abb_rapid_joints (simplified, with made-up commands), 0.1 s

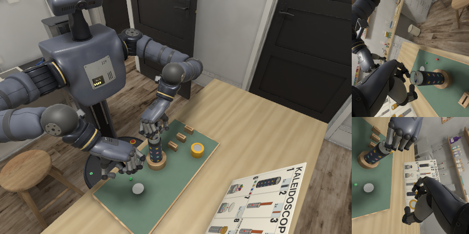R joints 118 58 -105 104 95 -54 -19, 581 -238 222, 34 -21 -92, 52 85 0, 30, tips 16 15 109, 16 76 108, 6 44 74, -10 40 66, -21 40 59. L joints 77 19 -59 96 86 -74 -45, 521 -60 182, 39 -13 -91, 32 95 0, 11, tips 18 -28 107, 18 -64 108, 6 -43 70, -9 -41 63, -21 -40 57. Torso joints 647. Camera 869 -360 730, -47 54 -70, 75 66 1
T_ROB_R: MoveAbsJ [118.2,58.3,-105.0,104.2,94.5,-54.1,-18.6], v10, fine, tool0;
T_ROB_R: g_MoveTo 29.8;
T_ROB_R: Set_thumb [16.0,15.2,109.4];
T_ROB_R: Set_index [16.0,76.3,108.3];
T_ROB_R: Set_middle [6.2,43.7,74.0];
T_ROB_R: Set_ring [-9.5,40.0,66.2];
T_ROB_R: Set_little [-21.1,39.6,59.2];
T_ROB_L: MoveAbsJ [77.5,19.0,-59.3,95.8,85.8,-74.2,-45.0], v10, fine, tool0;
T_ROB_L: g_MoveTo 11.0;
T_ROB_L: Set_thumb [17.9,-27.8,106.8];
T_ROB_L: Set_index [17.5,-64.0,108.3];
T_ROB_L: Set_middle [6.5,-43.5,70.3];
T_ROB_L: Set_ring [-9.4,-40.5,62.5];
T_ROB_L: Set_little [-21.2,-39.9,56.6];
Set_torso [647.0];

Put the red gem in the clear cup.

T_ROB_R: g_MoveTo 17.6;
T_ROB_R: Set_thumb [17.0,25.2,106.4];
T_ROB_R: Set_index [17.0,70.3,107.3];
T_ROB_R: Set_middle [6.3,43.7,73.9];
T_ROB_R: Set_ring [-9.5,39.9,66.3];
T_ROB_R: Set_little [-20.9,39.6,59.3];
T_ROB_L: g_MoveTo 9.8;
T_ROB_L: Set_thumb [17.3,-29.5,106.8];
T_ROB_L: Set_index [17.4,-65.4,108.5];
T_ROB_L: Set_middle [6.5,-43.6,73.8];
T_ROB_L: Set_ring [-9.5,-39.8,65.2];
T_ROB_L: Set_little [-21.1,-39.2,58.4];
